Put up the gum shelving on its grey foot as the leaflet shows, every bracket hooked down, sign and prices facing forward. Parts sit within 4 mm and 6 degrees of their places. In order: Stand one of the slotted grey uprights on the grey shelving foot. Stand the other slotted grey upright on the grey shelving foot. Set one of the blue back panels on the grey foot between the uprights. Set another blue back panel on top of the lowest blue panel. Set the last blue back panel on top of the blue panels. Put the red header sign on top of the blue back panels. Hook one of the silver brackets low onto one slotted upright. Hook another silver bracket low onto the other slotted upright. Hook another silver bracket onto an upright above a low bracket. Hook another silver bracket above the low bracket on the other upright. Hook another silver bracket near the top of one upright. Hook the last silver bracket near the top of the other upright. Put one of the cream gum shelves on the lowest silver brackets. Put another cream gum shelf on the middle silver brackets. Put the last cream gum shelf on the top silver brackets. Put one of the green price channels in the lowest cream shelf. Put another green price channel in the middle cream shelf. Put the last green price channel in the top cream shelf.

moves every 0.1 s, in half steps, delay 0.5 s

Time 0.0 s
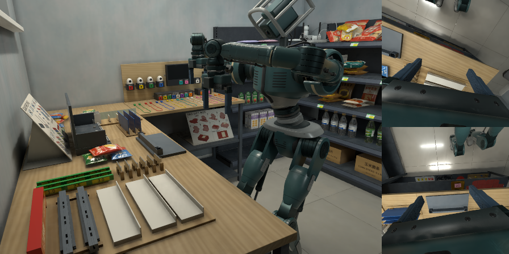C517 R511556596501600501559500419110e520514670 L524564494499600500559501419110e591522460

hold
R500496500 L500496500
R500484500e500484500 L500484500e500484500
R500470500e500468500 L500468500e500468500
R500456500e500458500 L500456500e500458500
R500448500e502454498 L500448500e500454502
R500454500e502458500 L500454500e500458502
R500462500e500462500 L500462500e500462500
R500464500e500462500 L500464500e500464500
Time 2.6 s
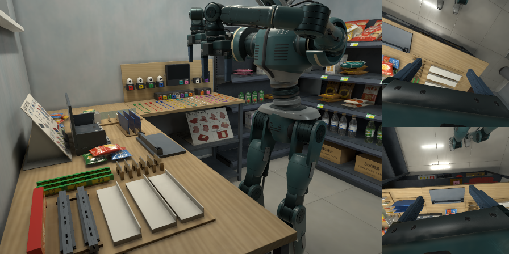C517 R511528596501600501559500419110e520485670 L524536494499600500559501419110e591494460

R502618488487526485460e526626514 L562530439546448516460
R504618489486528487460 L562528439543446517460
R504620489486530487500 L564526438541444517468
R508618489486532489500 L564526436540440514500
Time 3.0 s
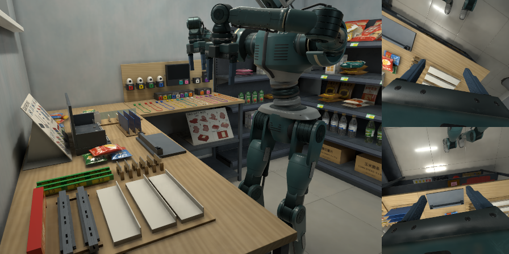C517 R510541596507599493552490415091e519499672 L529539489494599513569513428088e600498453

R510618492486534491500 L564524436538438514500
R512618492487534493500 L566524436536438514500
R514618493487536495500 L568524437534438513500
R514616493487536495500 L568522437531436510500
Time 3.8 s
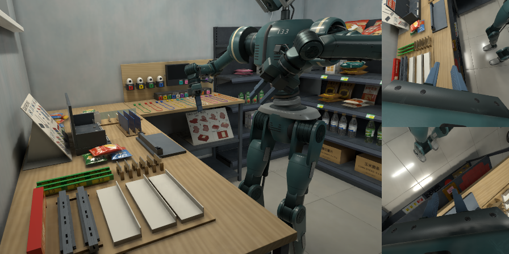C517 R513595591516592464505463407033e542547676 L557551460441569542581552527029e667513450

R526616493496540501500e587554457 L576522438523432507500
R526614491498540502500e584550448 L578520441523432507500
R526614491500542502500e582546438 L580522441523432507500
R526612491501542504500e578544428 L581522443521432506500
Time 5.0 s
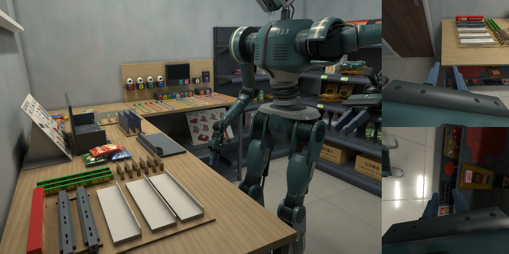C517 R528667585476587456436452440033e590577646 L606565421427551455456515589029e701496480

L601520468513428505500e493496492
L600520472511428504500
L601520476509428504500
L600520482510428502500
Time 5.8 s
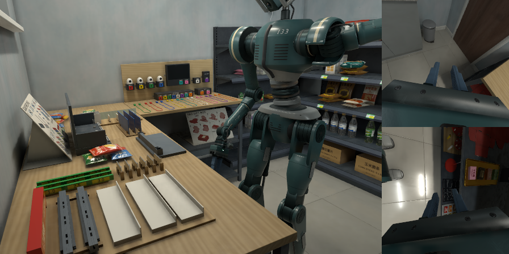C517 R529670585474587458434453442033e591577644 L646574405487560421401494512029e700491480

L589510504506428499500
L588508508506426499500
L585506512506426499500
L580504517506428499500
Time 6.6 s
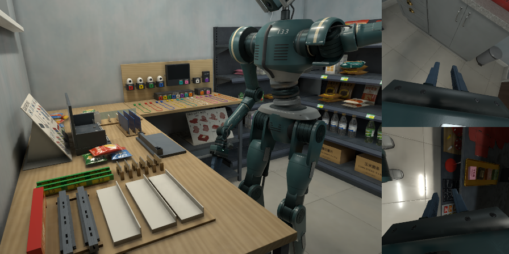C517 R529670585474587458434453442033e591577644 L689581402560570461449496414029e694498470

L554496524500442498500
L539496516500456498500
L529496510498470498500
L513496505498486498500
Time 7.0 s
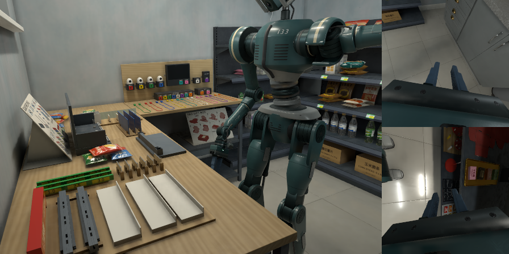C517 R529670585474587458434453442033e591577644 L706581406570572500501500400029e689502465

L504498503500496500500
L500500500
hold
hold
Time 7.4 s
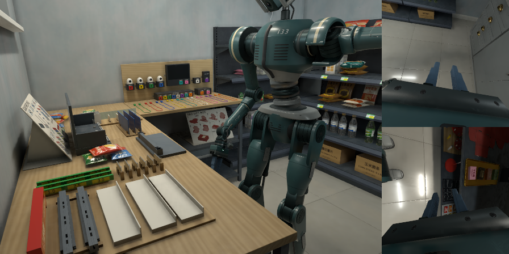C517 R529670585474587458434453442033e591577644 L716581411565571528539501408029e685507461

B500501497
B501503490
B501505483
R500500500 B502507476
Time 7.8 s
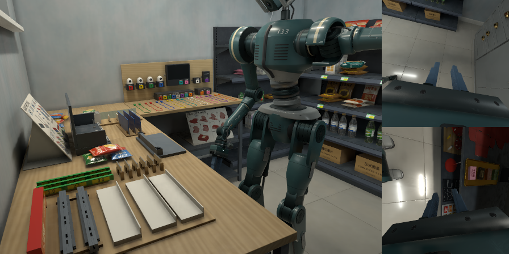C517 R529670585474587458434453442033e591577644 L717581411564571530543500410029e685507461

B502509469
B503511463
B503513457
B504515450
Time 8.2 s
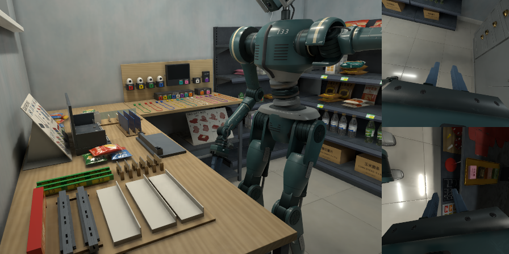C517 R530670586473587459433453443033e593577644 L713581407565571528540500408029e683507458

B504517445
B505518440
B505519435
B506520431
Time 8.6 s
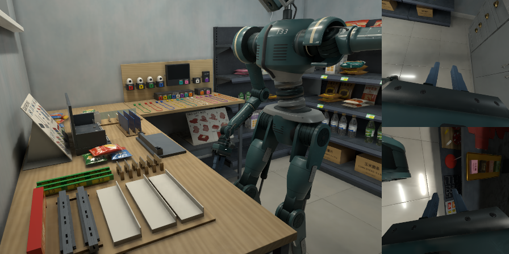C517 R532670590470587461428453450033e599577642 L699580395567571523532500405029e675507451

B506522427
B507523423
B507524420
B507524419
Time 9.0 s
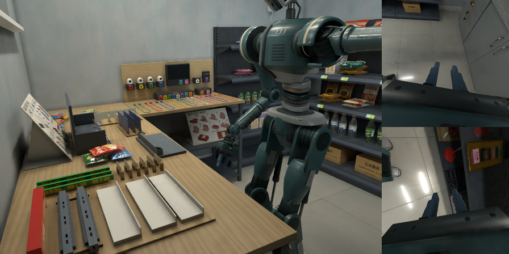C517 R540670597463587468419453465033e617577634 L665581373570571509513500401029e650507431

B507524417
B507525415
B507525415
B508525414
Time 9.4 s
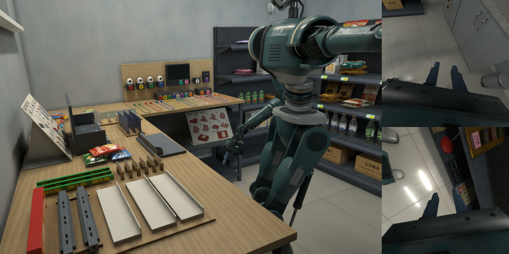C517 R550670603456587477413453484033e633577622 L621581357570571493490500401029e620507417

B508525415
B507525416
B507524419
B507523421
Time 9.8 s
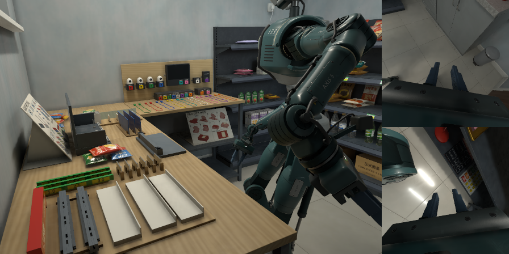C517 R562670608452587489412453506033e648577605 L570581351566571476465500406029e583507409

B506522424
B506522427
B506521431
B505519436
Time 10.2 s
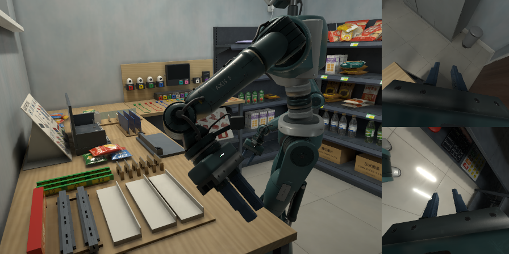C517 R575670609451587501416453528033e657577585 L518581358558571460443500418029e546507411

B504517441
B504516446
B504514452
B503513458
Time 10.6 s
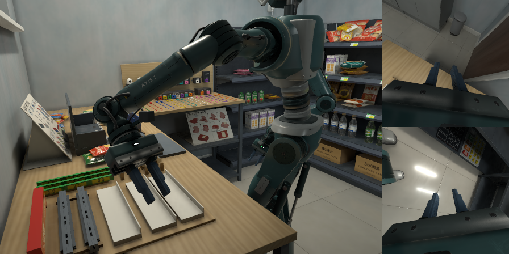C517 R586670607452587512425453545033e661577565 L476581375548571448426500432029e515507420

B503511464
B502509470
B502506478
B501504485
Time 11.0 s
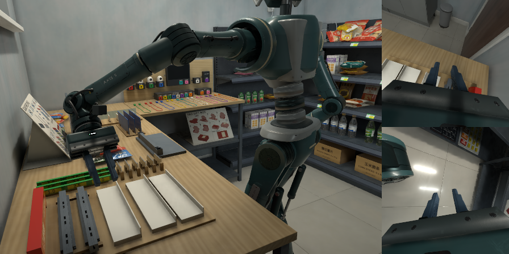C517 R594670604455587520433453557033e661577551 L448581393539571441416500446029e493507432

B501503492
hold
hold
hold
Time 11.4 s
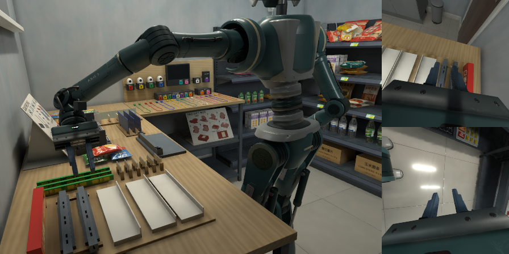C517 R599670602457587524439453563033e660577542 L433581406533571438411500454029e482507440

hold
hold
hold
R500508500e500508500 L500508500e500508500
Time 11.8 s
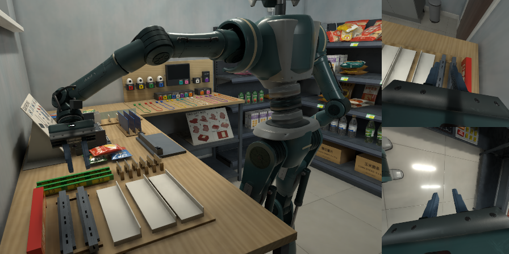C517 R599670601457587524440453564033e660577541 L431581407532571437411500455029e480507441

R500524500e500524500 L500522500e500524500
R500538500e500538500 L500540500e500538500
R500550500e499544504 L500550500e497546503
R500552500e499544506 L500552500e497546503
R500546500e500542502 L500546500e498542501
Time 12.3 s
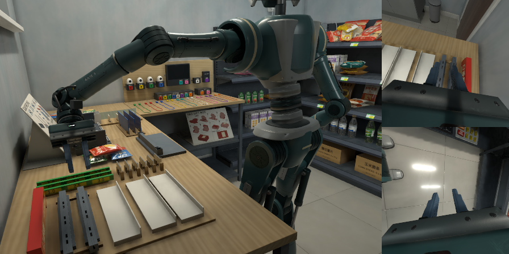C517 R599670601457587524440453564033e660578541 L431581407532571437411500455029e480507441

R500540500e500542498 L500540500e500540500
R500540500e500542498 L500540500e500542498
R500536498e501540496 L500536500e503540497
R500522500e504530493 L500522500e505530495
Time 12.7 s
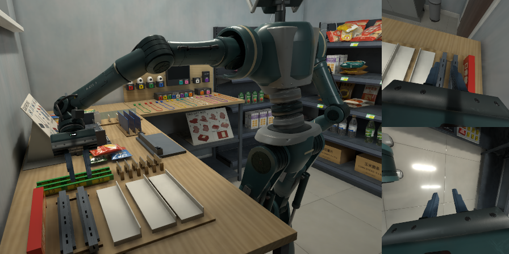C517 R599679601457587524440453564033e659587542 L431590407532571437411500455029e479516442

L500506500
R500500500
hold
hold
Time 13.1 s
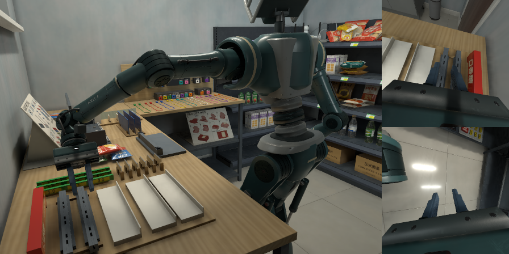C517 R599688601457587524440453564033e660596542 L431599407532571437411500455029e480525442

hold
L499530498500498500500
L499554496
L499542498498498500500
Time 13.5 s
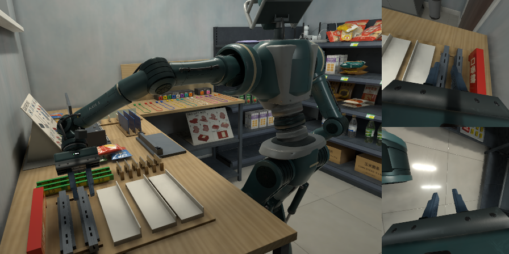C517 R599690601457587524440453564033e660597541 L431600407532571437411500455029e480527441

hold
L500500500
hold
L498504500
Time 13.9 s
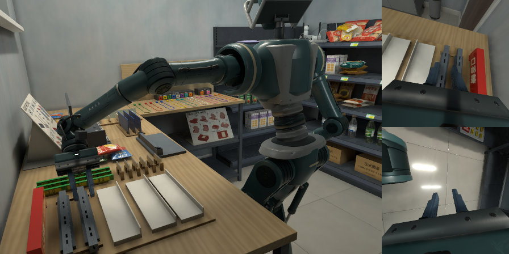C517 R599690601457587524440453564033e660597541 L431605407533571437411500454029e478530444

L500520500501500502500
L500538500
L500546500501502502500
L500542500501502504500
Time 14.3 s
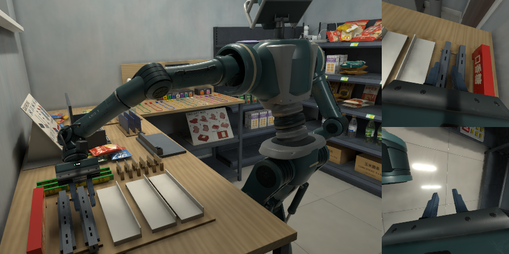C517 R599690601457587524440453564033e660597541 L431608407533570437412500453029e477531445

L502524499
L500508498
hold
hold
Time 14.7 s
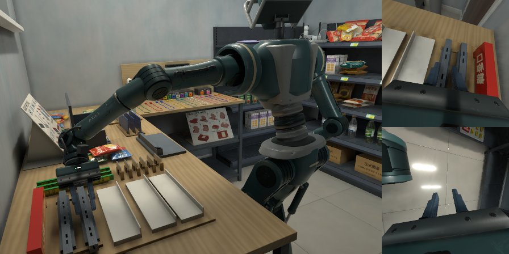C517 R599690601457587524440453564033e660597541 L431614407532571438412499453029e475534447

L500500502500500500471
hold
hold
hold
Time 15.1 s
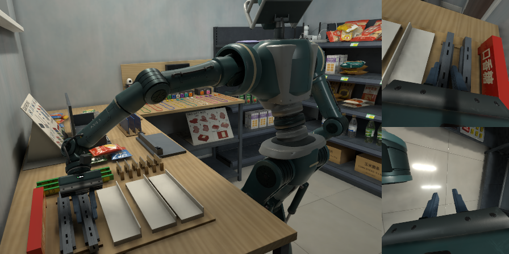C517 R599690601457587524440453564033e660597541 L431618407531572438411498454029e475535448

hold
hold
L500472500
L501444506502498500500
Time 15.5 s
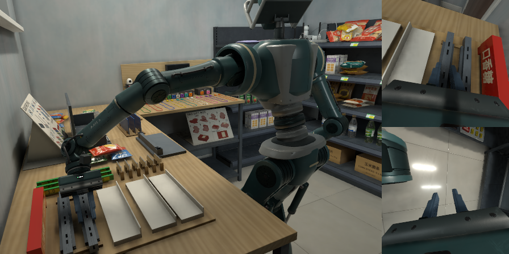C517 R599690601457587524440453564033e660597541 L431618407531572438411498454020e475535448

L505428532505488505500
L508430568508476508500
L507444598510468511500
L508460619513464513500
L508470629515462516500
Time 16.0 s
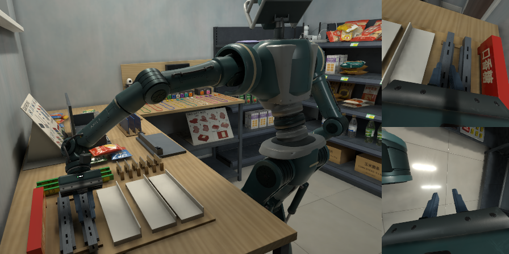C517 R599690601458587524440453564033e660597541 L431616407531572437411498454019e475534447

L507472633517464516500
L504476637519466517500
L502478636519466515500
L502478636519466515500
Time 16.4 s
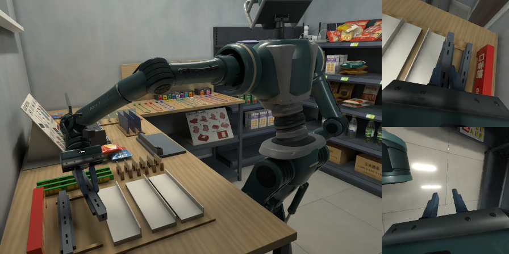C517 R599690601457587524440453564033e660597541 L432602420535577446419496441019e480527441

L500476636515468514500
L501476634513470513500
L499476631511472513500
L500476630507472512500
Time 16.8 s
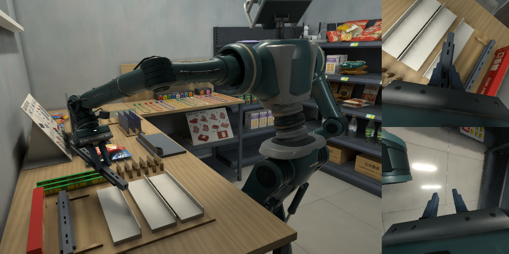C517 R599690601457587524440453564033e660597541 L434595451537587468440496420019e480526441

L498478629505472514500
L497484631503474515500
L495486631500474518500e463514559
L496490629495476519500
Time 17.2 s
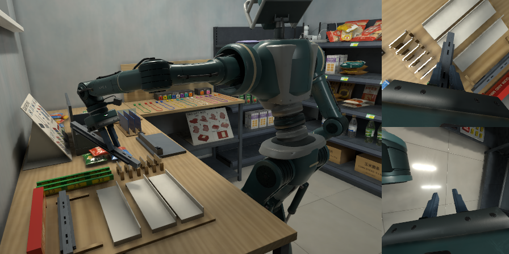C517 R599690601457587524440453564033e660597541 L434590476534593484458500409019e478528444

L496490627494476523500
L497494625492476525500
L497492625491476529500
L497490625490476533500
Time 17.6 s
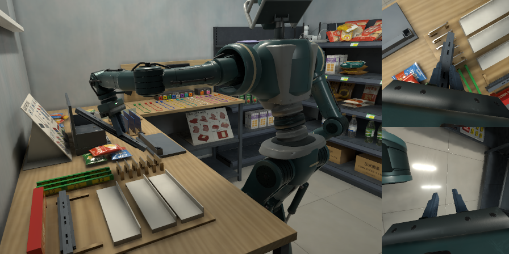C517 R599690601457587524440453564033e660597541 L434586504527596494477501403019e472532453

L499492625487476536500e484496618
L501492626486478542500
L502492622484480548500
L504496618485480552500
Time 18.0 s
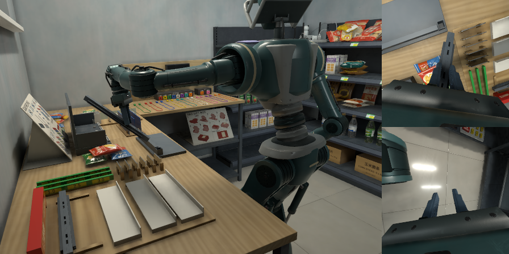C517 R599690601458587524440453564033e660597541 L434584535511599493498493400019e463536475

L505498614484480558500
L508506605486484560500
L512510595487488561500
L518516580489490561500
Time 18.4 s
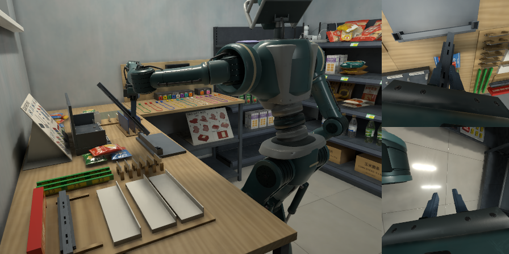C517 R599690601458587524440453564033e660597541 L434582562485597483518486403019e462535502

L521518567490492557500
L519516550493496546500
L514512534494498534500
L507506514498500518500
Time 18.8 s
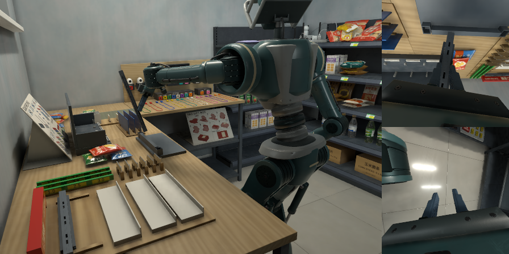C517 R599690601458587524440453564033e660597541 L436583586450581469538488408019e472537531

hold
L499500498
hold
L500500500
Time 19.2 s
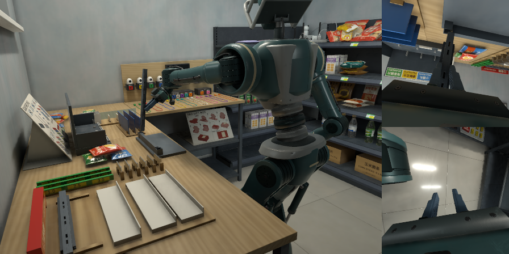C517 R599690601458587524440453564033e660597541 L440586599426555462545499411019e486542547

L493504494500498500500
L484510488502496499500
L488512489
L495512495e499498498
